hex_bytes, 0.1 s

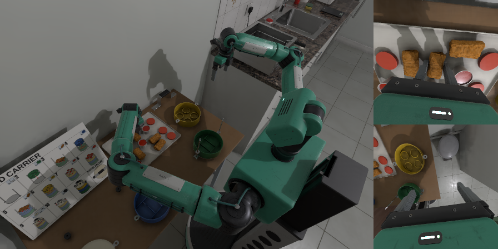R 239 723 948, -1 100 0, 65 0 76, 110. L -211 1009 715, 0 100 0, 72 0 70, 40. Base. Camera 1034, 6 78 63, 100 -8 0

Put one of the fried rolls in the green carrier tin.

80080080080080080000080080180080C7FC801A8C800800800
